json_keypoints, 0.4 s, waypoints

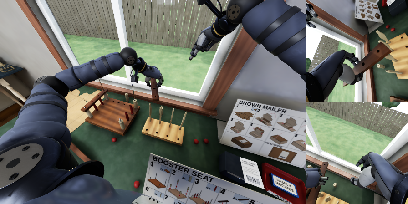R 646 73 491, -1 38 -92, 99 11 3, 25, tips 15 19 124, 15 74 125, 6 43 74, -10 40 66, -22 39 60. L 578 233 314, 27 11 -96, -50 87 -4, 30, tips 15 -25 124, 24 -70 125, 6 -70 125, -10 -43 56, -22 -42 51. Base. Head 24 46. Camera 124 34 680, 64 29 -71, 41 -91 0
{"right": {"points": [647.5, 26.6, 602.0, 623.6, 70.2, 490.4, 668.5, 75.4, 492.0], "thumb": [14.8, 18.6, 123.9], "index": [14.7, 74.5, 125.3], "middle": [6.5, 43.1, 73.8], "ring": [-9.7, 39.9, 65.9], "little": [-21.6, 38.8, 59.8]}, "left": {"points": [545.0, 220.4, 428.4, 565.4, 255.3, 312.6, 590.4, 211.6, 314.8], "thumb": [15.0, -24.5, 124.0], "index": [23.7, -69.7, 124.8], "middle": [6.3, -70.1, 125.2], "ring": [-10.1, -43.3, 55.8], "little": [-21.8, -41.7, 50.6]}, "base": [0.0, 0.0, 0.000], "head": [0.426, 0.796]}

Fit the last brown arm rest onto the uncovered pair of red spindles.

{"right": {"points": [647.3, 26.3, 602.1, 623.3, 69.9, 490.6, 668.4, 75.0, 492.1], "thumb": [14.9, 18.5, 123.9], "index": [14.5, 74.5, 125.3], "middle": [6.5, 43.9, 73.0], "ring": [-9.8, 40.3, 66.2], "little": [-21.1, 39.3, 59.4]}, "left": {"points": [485.2, 306.8, 459.3, 514.2, 330.1, 343.8, 525.2, 296.3, 345.2], "thumb": [16.0, -39.4, 120.1], "index": [22.5, -63.8, 123.1], "middle": [5.6, -62.1, 122.2], "ring": [-10.3, -43.5, 55.6], "little": [-21.1, -40.9, 51.2]}, "base": [-0.1, 0.0, 0.000]}
